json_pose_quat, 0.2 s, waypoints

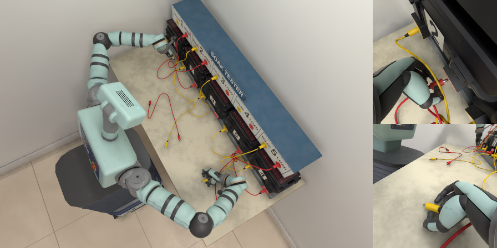R 413 -334 -1, -57 4 -82, 7 100 0, 13, tips 14 22 90, 14 57 91, 6 37 62. L 612 372 52, 40 -52 -75, 1 -82 57, 2, tips 12 -27 91, 15 -46 92, 6 -38 52. Base. Camera 207 -456 1265, 20 32 -93, 87 -49 2
{"right": {"position": [0.413, -0.334, -0.001], "rotation": [0.297, -0.032, -0.954, -0.011], "gripper": 0.013, "thumb": [0.014, 0.022, 0.090], "index": [0.014, 0.057, 0.091], "middle": [0.006, 0.037, 0.062]}, "left": {"position": [0.612, 0.372, 0.052], "rotation": [0.293, 0.934, 0.066, 0.195], "gripper": 0.002, "thumb": [0.012, -0.027, 0.091], "index": [0.015, -0.046, 0.092], "middle": [0.006, -0.038, 0.052]}, "base": [0.000, 0.000, 0.000]}

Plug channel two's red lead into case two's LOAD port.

{"right": {"position": [0.413, -0.334, -0.003], "rotation": [0.298, -0.031, -0.954, -0.012], "gripper": 0.014, "thumb": [0.012, 0.022, 0.091], "index": [0.013, 0.058, 0.092]}, "left": {"position": [0.616, 0.372, 0.053], "gripper": 0.001, "thumb": [0.016, -0.042, 0.084], "index": [0.019, -0.033, 0.084]}}
